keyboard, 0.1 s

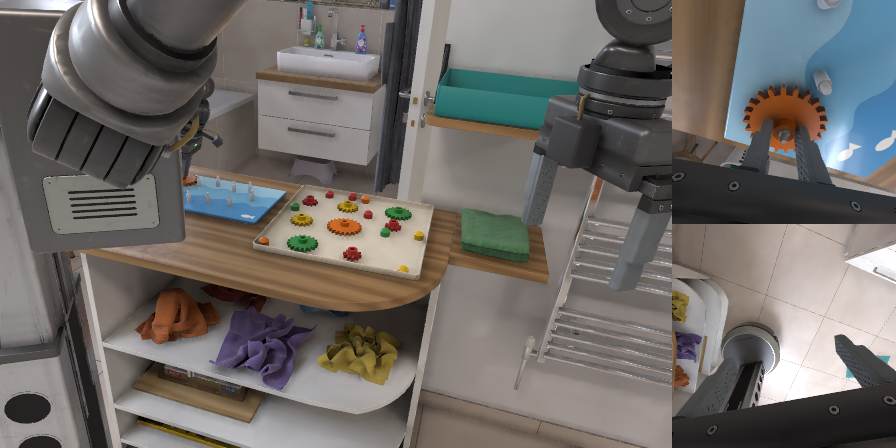R 232 205 400, 0 100 0, 28 0 -96, 110. L -434 576 1427, -24 97 4, -15 0 -99, 26. Base. Camera 619, 3 45 89, 100 -6 0

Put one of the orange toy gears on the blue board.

L> z11
